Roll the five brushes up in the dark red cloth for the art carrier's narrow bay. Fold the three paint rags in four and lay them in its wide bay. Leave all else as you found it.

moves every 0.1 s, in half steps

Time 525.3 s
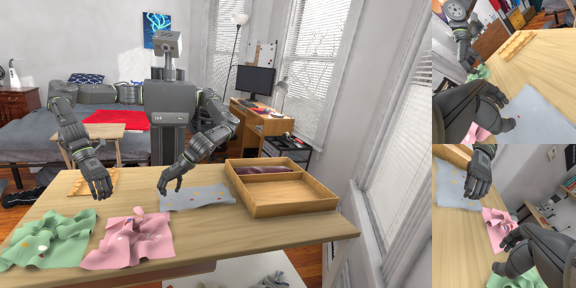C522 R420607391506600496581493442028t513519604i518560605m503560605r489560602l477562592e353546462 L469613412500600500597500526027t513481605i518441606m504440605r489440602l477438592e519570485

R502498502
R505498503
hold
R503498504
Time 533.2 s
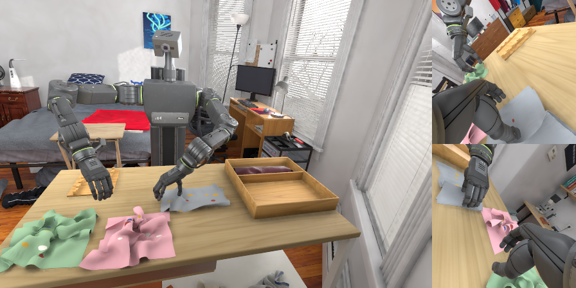C522 R420607391506600496581493442028t513519604i518560605m503560605r489560602l477562592e353546462 L468618412499600500597501526060t512497604i517424605m503424605r489424602l478426592e517572485

L515490505
L515494505
L513500506
L511504504
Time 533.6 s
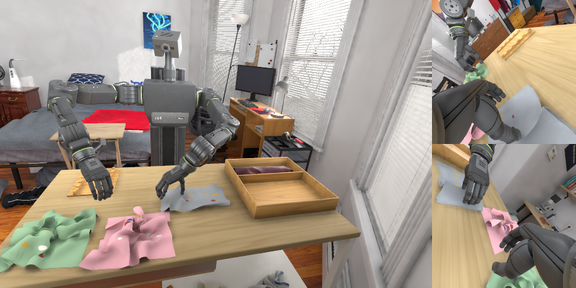C522 R420607391506600496581493442028t513519604i518560605m503560605r489560602l477562592e353546462 L470617412499600500597501526062t512498604i517423605m503423605r489423602l478425592e519572485

L507508505
L505510503
L501512504
L501514504
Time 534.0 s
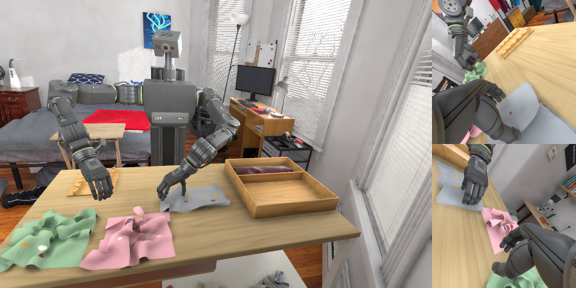C522 R420607391506600496581493442028t513519604i518560605m503560605r489560602l477562592e353546462 L471618412499600500597501526062t512498604i517423605m503423605r489423602l478425592e519573486

L501514504
L501510504500502500500
L500506502
hold
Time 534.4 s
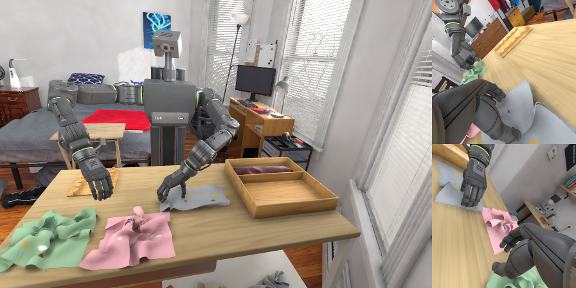C522 R420607391506600496581493442028t513519604i518560605m503560605r489560602l477562592e353546462 L471620412499600500597501525062t512498604i517423605m503423605r489423602l478425592e519574486

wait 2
Lt500499500
hold
L503500504
L503504504
hold
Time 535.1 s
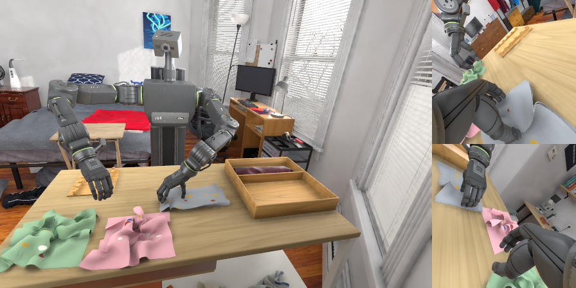C522 R420607391506600496581493442028t513519604i518560605m503560605r489560602l477562592e353546462 L471621412500600500597500525062t513498604i517423605m503423605r489423602l478425592e518574486

L501504504t500500501
L501504504
hold
hold
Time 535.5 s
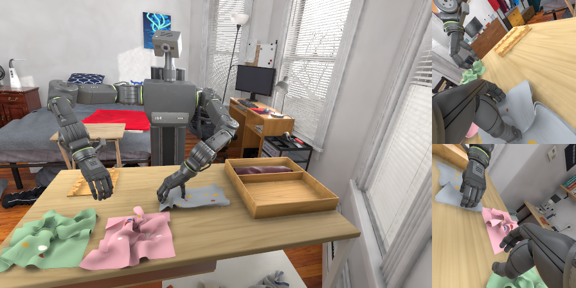C522 R420607391506600496581493442028t513519604i518560605m503560605r489560602l477562592e353546462 L471621412500600500597500525062t513498605i517423605m503423605r489423602l478425592e518574486

hold
Lt499499500i500504501m500501500r500504500l499501500
Lt500494500i500506501m500503500r500506500l499503500
Lt500488500i500509500m500504500
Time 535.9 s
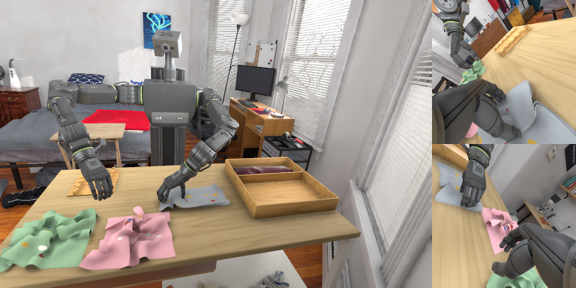C522 R420607391506600496581493442028t513519604i518560605m503560605r489560602l477562592e353546462 L471621412500600500597500525057t513496605i517427606m503425605r489428602l478429593e518574486

Lm500504500r500504500l499501499
Lt500493500m500504500r500504500l499501499
L500502502t500497499i500504500m500505500r500506500l499503499
Li500504500m500505500r500507500l499504498
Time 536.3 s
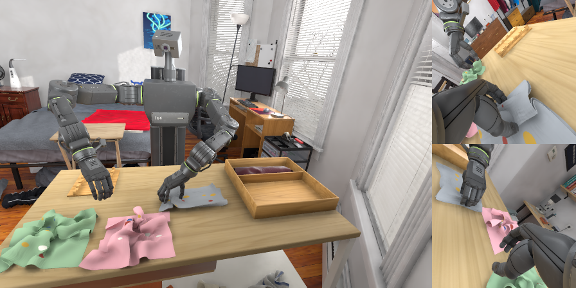C522 R420607391506600496581493442028t513519604i518560605m503560605r489560602l477562592e353546462 L471621412499600500597501525044t513489605i517433605m503430605r489434602l477434594e518574486

Lm500504500r500506500l500504498
Li500503500m500504500r500505500l500503499
Lt500493500i500506500m500505500l500502500
L503502504t501479496i500513498m500508499r500503500l500502500
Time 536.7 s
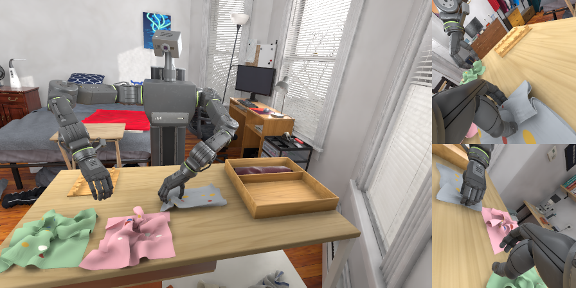C522 R420607391506600496581493442028t513519604i518560605m503560605r489560602l477562592e353546462 L471621412499600500597501525036t513485604i517438605m503435605r489439602l477438592e518574486

L503504504t503465489i500520495m500512498r500503500l500503500
Lt504463483i500522492m500514496r500505500l500505500
Lt504473486i499518493m500513497r500507500l500507500
Lt503482491i499516494m500510498r500507500l500507500
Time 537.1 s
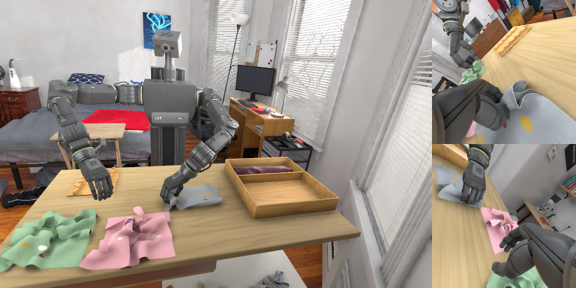C522 R420607391506600496581493442028t513519604i518560605m503560605r489560602l477562592e353546462 L471622412499600500597501525001t513462598i517449603m503447603r489445602l477444592e518574486

L501500504t503484492i499516495r500507500l500507500
L501502504t503487494i500515495m501506499r500505500l500505500
Lt502491497i500513497r500505500l500504500
Lt501496500i500510498m500504500r500505499l500503500
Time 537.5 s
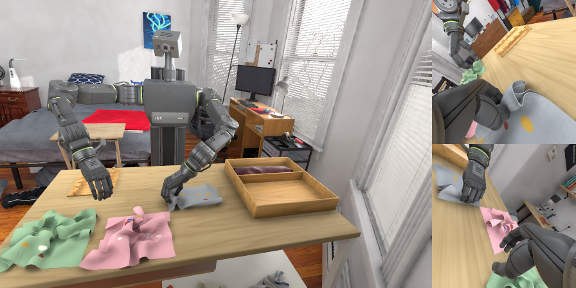C522 R420607391506600496581493442028t513519604i518560605m503560605r489560602l477562592e353546462 L471622412499600500597501525001t513464600i517450605m504449604r489451603l477450592e518574486

Lt500500501i500508499m500503500l500503500
Lt500501501i500506498m500502500r500504499l500503500
Lt500502501i500505499r501504500l500503500
L503504504t500503501i500503499m500501500
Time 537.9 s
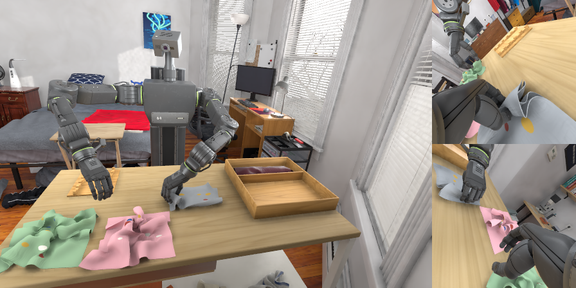C522 R420607391506600496581493442028t513519604i518560605m503560605r489560602l477562592e353546462 L470622412499600500597501525003t513468602i517452605m504451604r489455603l477454592e518574486

Lt500503502i500502500m500500501
Lt500503501
hold
Lr500502499l500501500
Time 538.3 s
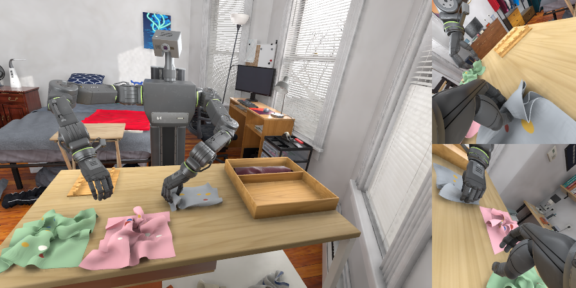C522 R420607391506600496581493442028t513519604i518560605m503560605r489560602l477562592e353546461 L471622412499600500597501525006t513471604i517453605m503452605r490456602l477455592e518574486

hold
Lt500501500
hold
hold
L503502504
hold
hold
L503504504
Lt500500501
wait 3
L500498502t500499499m500500501l500501500
L502500502t501488496i500507498m500503499
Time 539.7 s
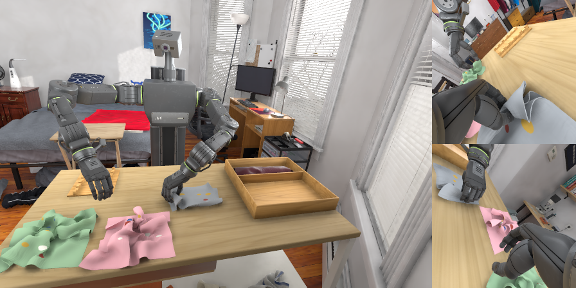C522 R420607391506600496581493442028t513519604i518560605m503560605r489560602l477562592e353546461 L471621412499600500597501525005t513471604i517453605m503452605r490457602l477456592e518574486

L502502502t503475489i500514494m500507497
Lt505465479i499520490m500510495r500501500
Lt505465478i498521489r500502500
Lm501509495l500501500
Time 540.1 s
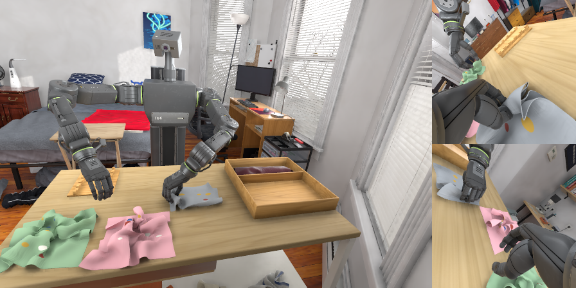C522 R420607391506600496581493442028t513519604i518560605m503560605r489560602l477562592e353546462 L471621412499600500597501525001t513468603i518454605m502455604r490457603l477456592e518574486

Lt505465478i498522489m502510496r500503500
Lt505464478i498523489l500502500
Lm501510495r500503499
Lt505463477i498524488m500511495r500503499l500502500
Lr500504499
Lt505462476l500502500
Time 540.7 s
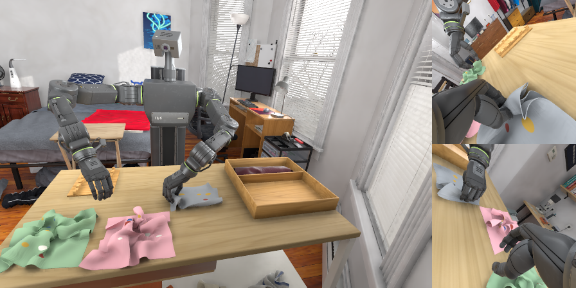C522 R420607391506600496581493442028t513519604i518560605m503560605r489560602l477562592e353546461 L471621412499600500597501525001t514469604i518455606m505456605r489459603l477459592e518574486

Li498524488m499511494
hold
Li498525487m501511494
Lt506460475i498525487
hold
